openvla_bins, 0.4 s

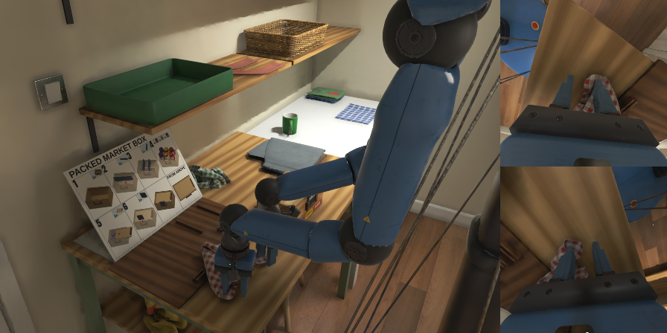R 47 261 1140, -1 87 50, 63 39 -67, 34. L -39 319 1029, -2 87 49, -98 -12 17, 38. Base. Camera 815, 0 -88 -48

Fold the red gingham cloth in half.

126 135 135 128 128 128 91 119 132 133 128 128 128 90 128 128 128
